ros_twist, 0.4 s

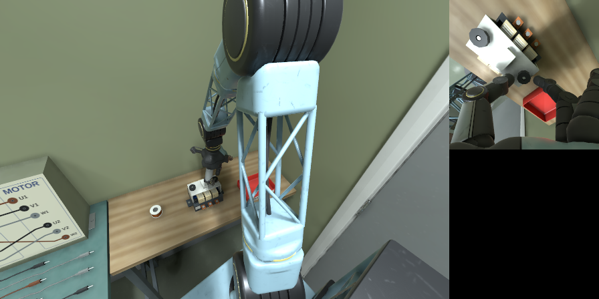R 498 -152 977, 1 -2 -100, 53 -85 2, 38, tips 0 -32 176, 30 124 157, 0 29 178, -30 124 157. Camera 8 153 1648, 61 -44 -66, -59 -81 0

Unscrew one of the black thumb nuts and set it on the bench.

twist: {linear: {x: 0.001, y: 0.001, z: 0.003}, angular: {x: 0.00, y: 0.00, z: -1.60}}
gripper: {position: 0.038}
thumb: {thumb_x: 0.000, thumb_y: 0.000, thumb_z: 0.000}
index: {index_x: 0.000, index_y: 0.000, index_z: 0.000}
middle: {middle_x: 0.000, middle_y: 0.000, middle_z: 0.000}
ring: {ring_x: 0.000, ring_y: 0.000, ring_z: 0.000}
